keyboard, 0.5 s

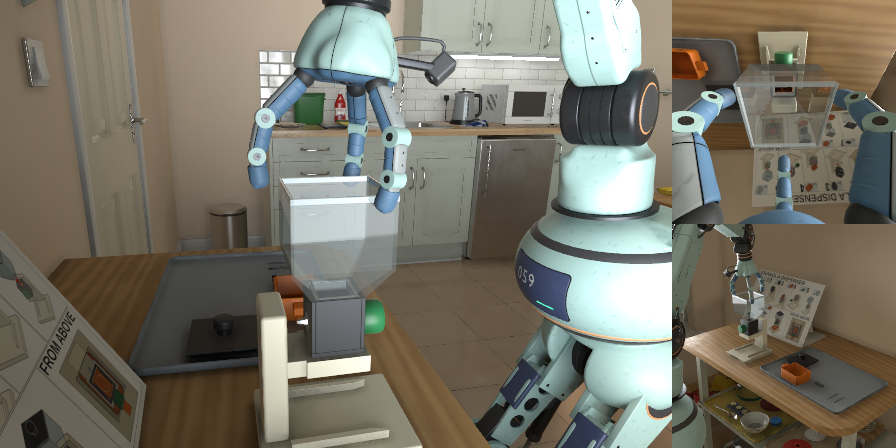R -2 87 441, -12 99 -5, -29 -8 -95, 118, tips 0 -67 146, 57 33 147, -58 33 147. Base. Camera 361, 0 28 96, 100 -1 0

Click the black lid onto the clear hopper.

> a48 r30 w61 j2 x21 thumb 0 11 0 index 1 1 0 middle 18 -11 0
